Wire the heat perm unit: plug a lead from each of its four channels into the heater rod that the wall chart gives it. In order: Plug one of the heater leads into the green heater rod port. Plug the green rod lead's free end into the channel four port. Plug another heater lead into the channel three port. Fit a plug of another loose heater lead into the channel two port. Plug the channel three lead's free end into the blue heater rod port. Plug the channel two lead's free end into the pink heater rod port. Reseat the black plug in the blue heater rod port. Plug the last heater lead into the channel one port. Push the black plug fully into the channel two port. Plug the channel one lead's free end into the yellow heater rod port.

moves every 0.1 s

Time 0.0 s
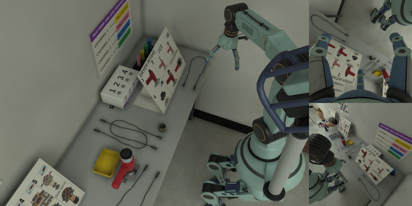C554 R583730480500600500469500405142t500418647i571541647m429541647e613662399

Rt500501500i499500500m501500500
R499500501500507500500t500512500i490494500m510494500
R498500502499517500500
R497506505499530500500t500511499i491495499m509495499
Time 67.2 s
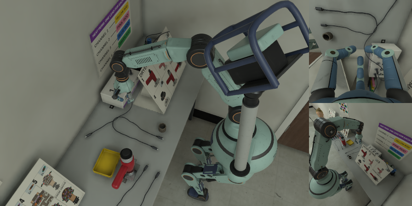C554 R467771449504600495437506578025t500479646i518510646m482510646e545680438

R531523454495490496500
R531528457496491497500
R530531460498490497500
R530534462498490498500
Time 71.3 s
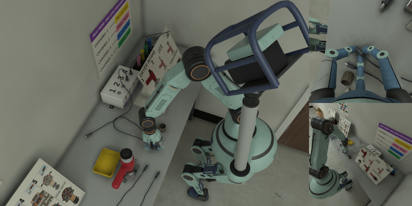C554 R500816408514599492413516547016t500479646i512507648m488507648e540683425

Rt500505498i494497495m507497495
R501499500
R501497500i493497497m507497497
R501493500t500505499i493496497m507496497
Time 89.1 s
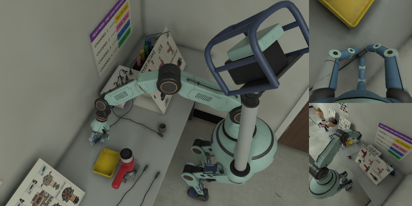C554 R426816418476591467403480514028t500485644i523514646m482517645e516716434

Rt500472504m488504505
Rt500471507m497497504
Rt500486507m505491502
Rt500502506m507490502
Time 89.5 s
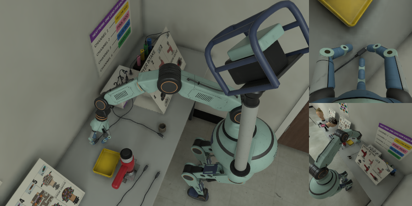C554 R426815418476591467403479515041t500470647i523514646m477517648e516715434

hold
Rt500508503m501503500
Rt500509501
hold
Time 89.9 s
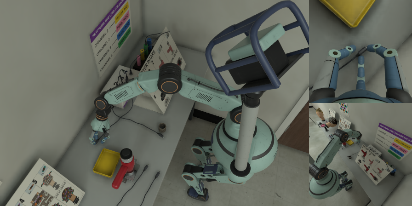C554 R427815418477592467403481514029t500481649i523514646m482514649e516715434

Rt500500501
Rt500490501m499502500
Rt500480501m498503500
Rt500486501
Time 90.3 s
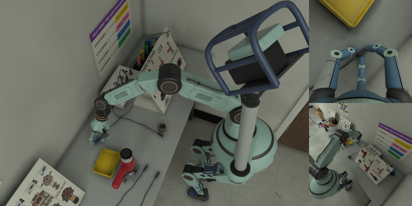C554 R426815418477591467403480514028t500484648i523514646m482516648e516716434

R501503500t500497502m499500500
R502499500t500504502i501501500
R501493499t500501502i503502500m497500500
R500488499t500498500
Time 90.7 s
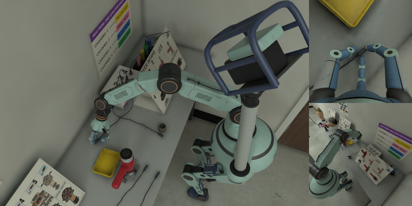C554 R426814418477591467403480514030t500483648i523514646m481516648e516714434

R500489500502506499500t500493499i501500500m499498500
R501493501503513496500t500495499i497498500m501496499
R502496501503522492500t500498499i494496500m502495499
R503497503502530488500i494496500m502496499
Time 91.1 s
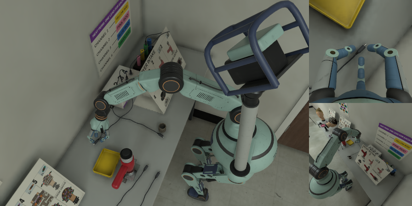C554 R427811418477594475406486532032t500477647i523513646m480514647e518711432

R503497504500536486500
R503497504499540486500
R503498504498543487500m500499500
R504499503497545488500
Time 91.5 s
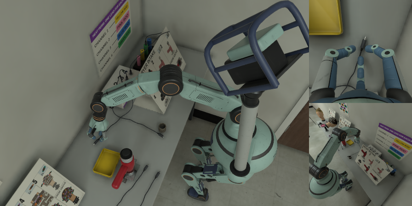C554 R428810420485598484438503579027t500478647i519511646m481511647e517713430

R503498503497547490500
R502498502497547491500
R501498501497547493500
R500499501497546494500
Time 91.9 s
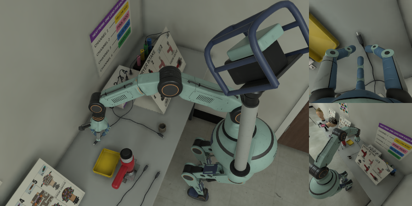C554 R430809421489599489505512599027t500478647i519511646m481511647e516714429

R500499501496540495500
R500500501496533496500
R499501501497524497500
R499502501498516498500
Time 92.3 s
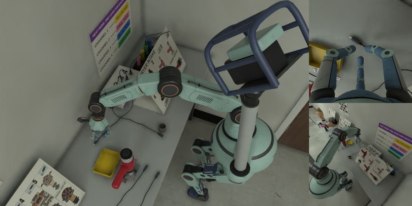C554 R430809422490599489550515585027t500478647i519511646m481511647e516715429

R500502501498510499500
R500501500498505499500
R500501500
hold
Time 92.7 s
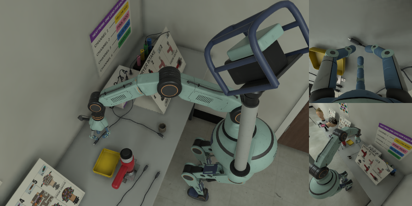C554 R429809422490599487561516577027t500478647i519511646m481511647e516715430

hold
hold
R497503497500498500500
R494507495500496500500
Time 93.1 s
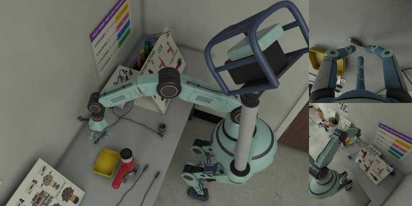C554 R429810421491599487560516579027t500478647i519511646m481511647e515716429

R493509494500496500500
R493508495500496500500
R495508496
R497508497
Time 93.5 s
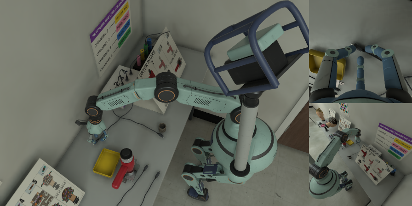C554 R426814419492599487556516581027t500478647i519511646m481511647e513722428

R499506499
R500505500t500501500
R500505500
hold
R500505500t500499500
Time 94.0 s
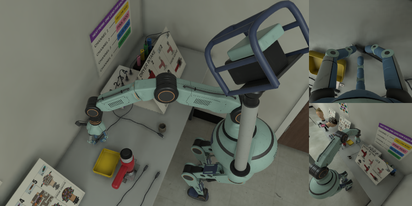C554 R426815419491599486556516581026t500480646i519511646m481511647e512723428

R499505500
R499505499t500498501
R499505498
R499505497t500497502
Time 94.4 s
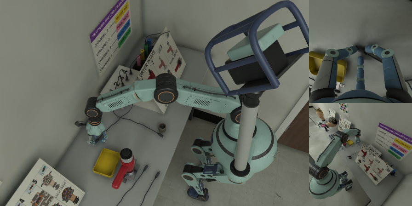C554 R425815418491599486556516581025t500481645i519511646m481511647e512724428

R499505497t500496502
R499504499t500496502
Rt500496502
hold
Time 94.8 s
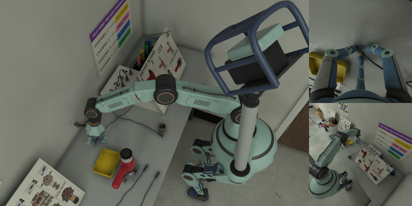C554 R425815417491599486556516581026t500479646i519511646m481511647e512724427

Rt500496502
hold
hold
Rt500498501i496498500m505497500
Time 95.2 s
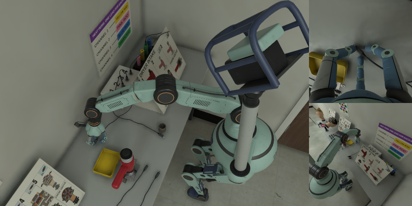C554 R425815417491599486556516581027t500478647i519511646m481511647e512724427

Rt500499500
Rt500499500i496498500m505497500
Rt500500501i496498500m505497499
Rt500499501i496498500m505497500
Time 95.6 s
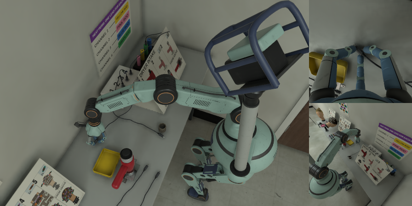C554 R425815417491599486556516581019t500479646i514508647m487507647e512724427

Ri496497500m505497500
Ri500500499m504497500
Ri501500499
Rt500503499i494497497m504498497
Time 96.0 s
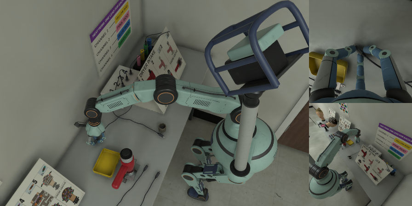C554 R425815417491599486556516581017t500479646i515508647m490505647e512724427

Rt500505498i490495496m507496496
hold
R500501500t500505499m507497496
R500498500i491494495m509496495
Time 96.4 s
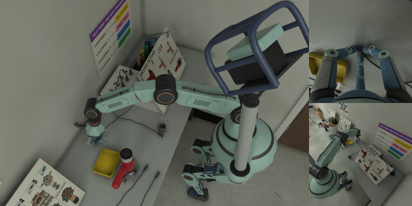C554 R425815417491599486556516581014t500480646i513508647m490505647e512724427

R499494499t500506498i490494495m510495494
R498490499
R499486499m509497496
R499485498m508499496
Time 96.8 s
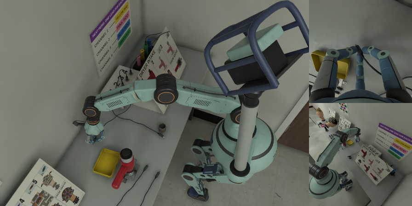C554 R424811417491599487556516581010t500482645i512506646m492503645e512723427

R499486498
R499488499
R499492499
R500495500
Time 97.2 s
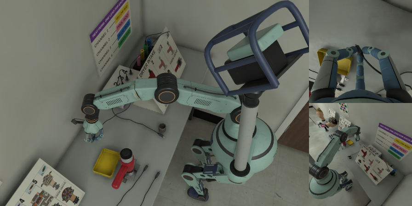C554 R424806416491599487556516581010t500482645i512506646m492503645e513722426

Rt500502499i494497497m505500498
hold
hold
Ri493497497m506500498
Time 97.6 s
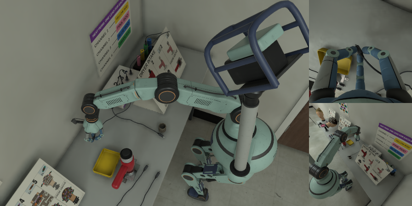C554 R424806416491599487556516581011t500482645i512506646m491504646e513721426

R500498500t500504499i491496496m508499497
R503488503501498500500t500509496i485493492m514496492
R507475507501495499500t500513494i480489488m519492488
R514461516502492499500i481489487m519493487
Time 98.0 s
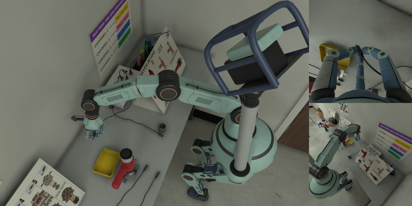C554 R426798418493599487552514584008t500484645i511506646m492503645e514718427

R521454525502490499500m519493488
R525451532502488498500t500513493i480489486m520493487
R527454536502488498500t500515492i477488484m522492485
R526458540503488498500t500517491i475487482m524490483
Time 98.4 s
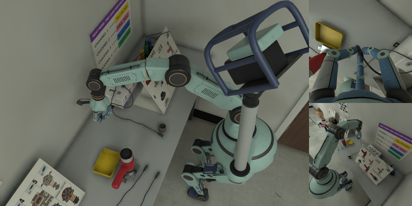C554 R438778433496599490537511592007t500484644i510506645m493503645e524702433

R524461542504488497500t500518490i474486480m526490481
R522465546505489497500t500517490
R520469550506490497500i474485480
R517474554508491497500
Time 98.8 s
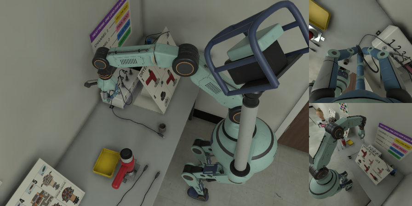C554 R446765450500600496523504597007t500485644i510506645m493503645e531693439

R515478557509492498500
R514482558510494498500
R513485559511495498500
R512487560511496498500
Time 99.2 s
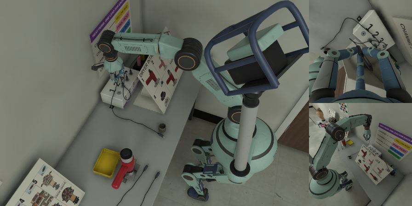C554 R454756479503599511512488599007t500485644i510506645m493503645e535691445

R513488560511496498500
R514489560512497498500
R516489559512498498500
R517488558512498499500
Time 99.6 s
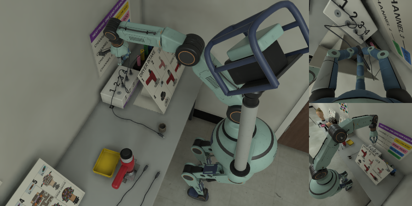C554 R461750505505596528508472596007t500485644i510506645m493503645e537692452

R518488558512498499500
R520490557512499499500
R521491557511499499500m526491482
R522493558511498499500
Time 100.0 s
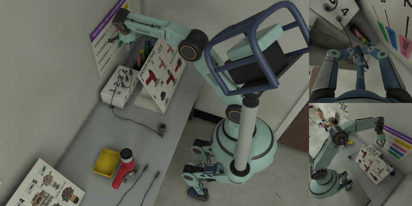C554 R470746531505590543505457590007t500485644i510506645m494504645e540691458

R522496558510498499500
R523499558509498499500t500517491m525486480
R523504557508497500500
R523510557506497500500
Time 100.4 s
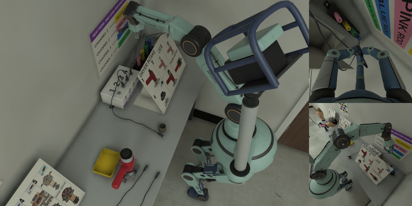C554 R481746556505584554502446584007t500484644i510506645m493502645e544692466

R523516556504496500500
R522525553502495499500
R521532549501495499500
R518540544500494500500
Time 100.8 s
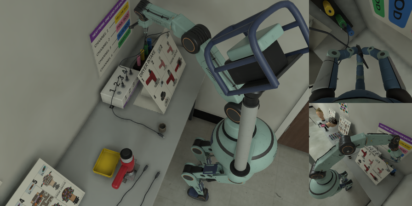C554 R490758579502583555495445583007t500484645i510506645m493502645e546699478

R515544537499494500500
R512544527499495500500
R507539517499496500500
R503529508
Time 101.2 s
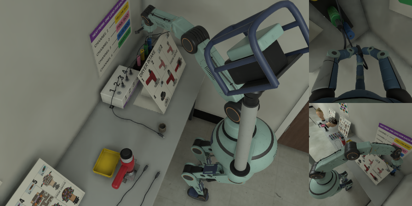C554 R494776589498584554489446584007t500484645i510506645m493502645e547708487

R502522504501499500500
R501514501
R500509500
R499504500
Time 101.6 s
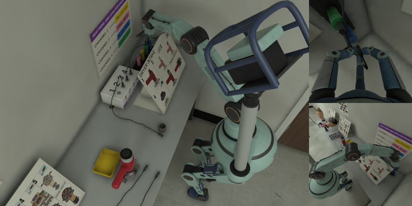C554 R495781590498584555489446583007t500484645i510506645m493502645e546710488

R499502500
R500501500
hold
hold
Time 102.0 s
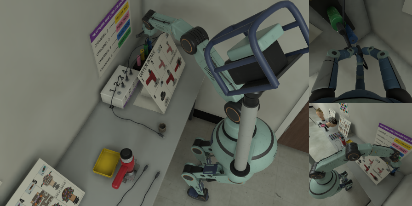C554 R495781590498584554489446583007t500484645i510506645m493502645e546710488

hold
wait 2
R500501500497500500500
R499502501494500499500
R499502502493500498500
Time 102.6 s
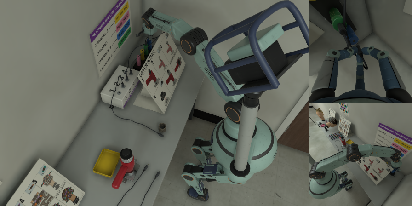C554 R495782590499587549488451586007t500484645i510506645m493502645e546712489

R499502501492500498500
R499502501493500499500
R499502501493500499500
R500504500
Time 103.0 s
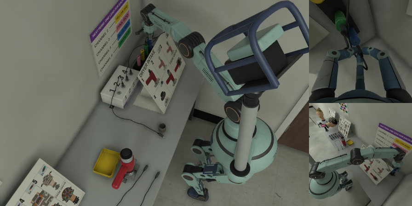C554 R494783590500592540487461591007t500484645i510506645m493502645e545722494

R500506500
R500505500
R500505500
R500505500
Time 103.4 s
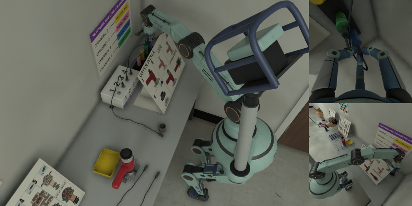C554 R494785590500592539487461591007t500484645i510506645m493502645e545723495

R499505500
R499506501
R500507501
R500509502
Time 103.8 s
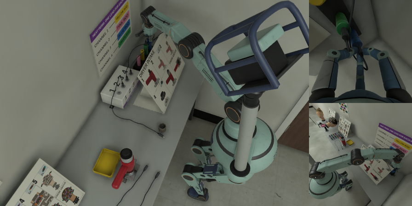C554 R494787589500592540487461591005t500485644i509507645m495502644e545724495

R500511502
R500512502
R498512502i480484483m520490484
R497511502t500515492
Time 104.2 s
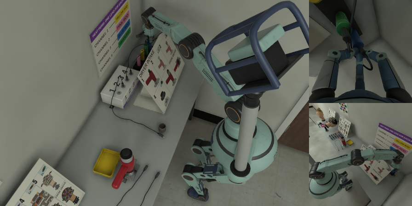C554 R495788590500592539487461591000t500488643i501507642m499498641e545725495

R497511502t500492504i506497505m493508506
Ri505496504
hold
Ri499493500
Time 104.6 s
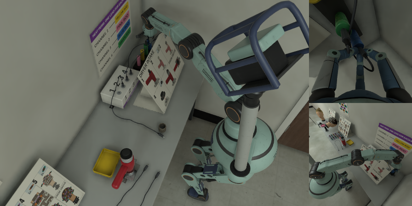C554 R495789590500592539487461591005t500486644i506508647m493503646e545725495

Ri497493500
hold
Ri495493499
Rt500502500i489492492m509496495
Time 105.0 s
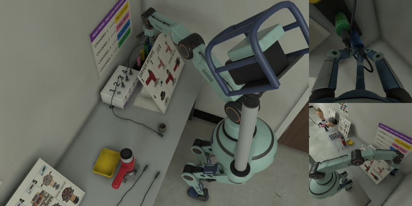C554 R495789590500592539487461591004t500486644i505505649m491504646e545725495

Rt500510496i479486483m520489487
R498506501i481487484m519490488
R499503501t500502499i494495492m507498495
R499500501t500493503i512503499m490509502
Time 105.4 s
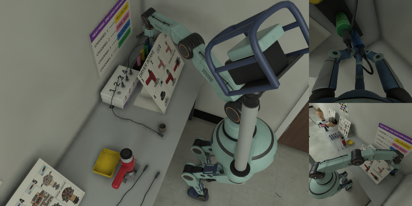C554 R495790590500592539487461591000t500488643i500505646m495498644e545725495

R499499501t500489503i519507501m484513503
R499497501t500488504i518506502m483514504
R499497500t500489503i515504501m486512502
R499497500500499500500t500490503i507502501m492507501
